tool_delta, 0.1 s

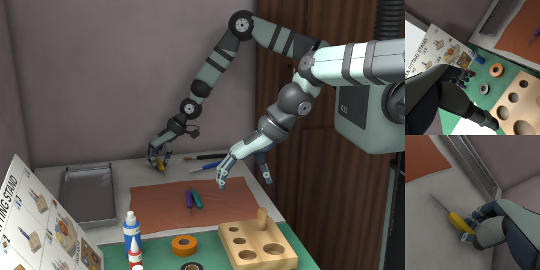R -148 624 1416, -7 100 0, -97 -6 -23, 13, tips 12 25 104, 20 50 105, 5 50 104, -9 34 50. L 80 453 932, 0 100 0, 100 0 4, 81, tips 13 10 103, 18 -89 104, 3 -89 105, -11 -90 102. Base. Camera 639, -1 35 94, 100 2 0

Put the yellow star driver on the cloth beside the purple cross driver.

R508502470502500500487t501510498i499494498m500496499r500501498 L500499500 B500500500
